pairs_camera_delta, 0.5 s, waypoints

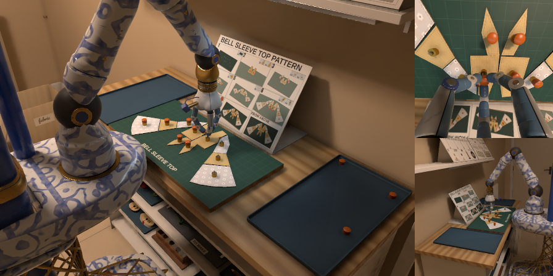R 1 -26 1187, 0 84 55, -21 -53 82, 12, tips 0 -13 146, 12 7 146, -12 7 145. Base. Camera 693, 0 -83 -55

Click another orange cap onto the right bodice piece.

position x=+0 y=+9 z=+3 grip=-11 thumb thumb_x=+0 thumb_y=+14 thumb_z=-8 index index_x=-18 index_y=-11 index_z=-11 middle middle_x=+19 middle_y=-9 middle_z=-11 | base forward=+0 left=+0 turn_left=+0.0
